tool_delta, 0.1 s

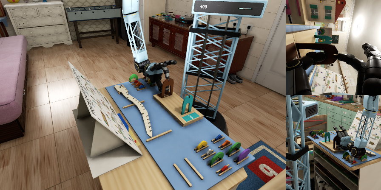R 126 435 779, 47 -7 -88, -3 -100 6, 32, tips 0 -35 159, 30 95 176, 0 20 161, -30 94 176. Base. Camera 1348, 0 56 83, 100 1 0

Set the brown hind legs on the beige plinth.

R500500500500500500511t500493509i500512494m500507500r500512494
